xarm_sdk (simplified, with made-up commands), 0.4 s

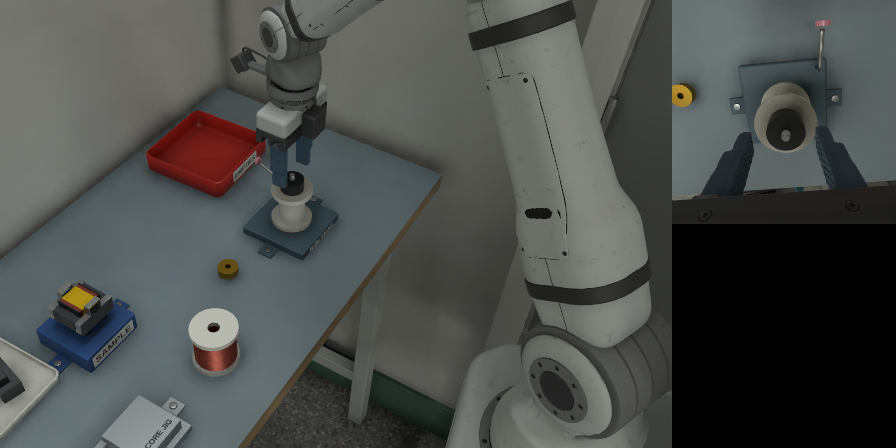R 489 -296 123, 0 1 -100, -19 -98 -1, 52. Base. Camera 188 480 821, 20 -69 -70, -94 -33 5
arm.set_servo_cartesian([489.2, -295.8, 122.7, -179.6, 0.3, -10.8])
arm.set_gripper_position(401)
base.move(0.0, 0.0, 0.0)

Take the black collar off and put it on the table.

arm.set_servo_cartesian([488.8, -297.8, 97.0, -180.0, 0.4, -11.2])
base.move(-0.3, 0.0, 0.0)
